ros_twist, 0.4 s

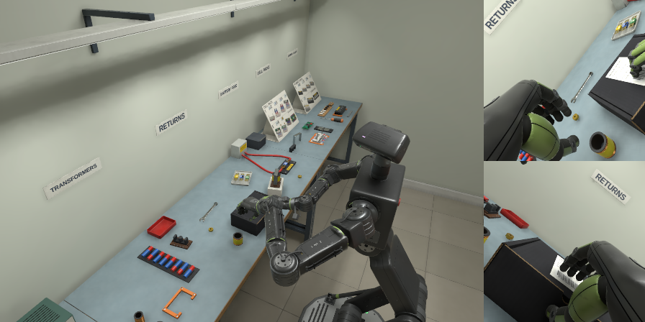R 512 -15 78, 61 11 -79, 78 13 62, 53, tips 15 13 124, 21 81 126, 4 80 126, -12 80 121, -28 82 110. L 513 163 191, 32 -4 -95, -85 44 -31, 29, tips 15 -25 124, 22 -69 125, 4 -69 125, -13 -70 122, -28 -71 110. Base. Camera -27 1205 1185, 41 -75 -52, -88 -47 -1

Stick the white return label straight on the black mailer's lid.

right_twist: {linear: {x: 0.009, y: 0.002, z: -0.026}, angular: {x: 0.00, y: 0.00, z: 0.00}}
right_gripper: {position: 0.050}
right_thumb: {thumb_x: 0.000, thumb_y: 0.000, thumb_z: 0.000}
right_index: {index_x: 0.000, index_y: 0.000, index_z: 0.000}
right_middle: {middle_x: 0.000, middle_y: 0.000, middle_z: 0.000}
right_ring: {ring_x: 0.000, ring_y: 0.000, ring_z: 0.000}
right_little: {little_x: 0.000, little_y: 0.000, little_z: 0.000}
left_twist: {linear: {x: -0.001, y: 0.000, z: 0.001}, angular: {x: 0.00, y: 0.00, z: 0.00}}
left_gripper: {position: 0.029}
left_thumb: {thumb_x: 0.000, thumb_y: 0.000, thumb_z: 0.000}
left_index: {index_x: 0.000, index_y: 0.000, index_z: 0.000}
left_middle: {middle_x: 0.000, middle_y: 0.000, middle_z: 0.000}
left_ring: {ring_x: 0.000, ring_y: 0.000, ring_z: 0.000}
left_little: {little_x: 0.000, little_y: 0.000, little_z: 0.000}
cmd_vel: {linear: {x: 0.000, y: 0.000}, angular: {z: 0.000}}
